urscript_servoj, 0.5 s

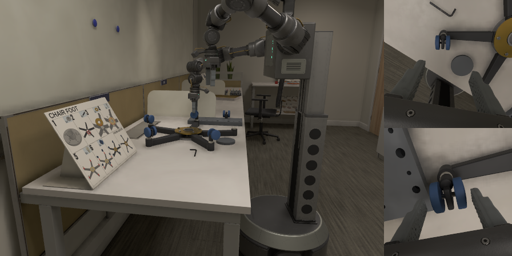R joints 82 25 -103 80 -72 -5 152, 566 -218 112, 1 0 -100, 10 99 0, 65. L joints 122 40 -119 123 -71 16 8, 452 280 330, 0 0 -100, 32 -95 0, 65. Torso joints 792. Base. Camera 418 1599 429, 9 -97 -24, -100 -9 0
servoj([1.4289, 0.4278, -1.7998, 1.3978, -1.2626, -0.0871, 2.6471]) # right
rq_move(103) # right
servoj([2.1280, 0.6950, -2.0732, 2.1457, -1.2402, 0.2800, 0.1415]) # left
rq_move(103) # left
set_torso([0.792])
set_base([0.000, 0.000, 0.0000])

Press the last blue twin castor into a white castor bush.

servoj([1.5019, 0.5282, -1.8566, 1.6071, -1.2447, -0.0794, 2.1290]) # right
rq_move(121) # right
servoj([2.1305, 0.6978, -2.0725, 2.1483, -1.2419, 0.2812, 0.1414]) # left
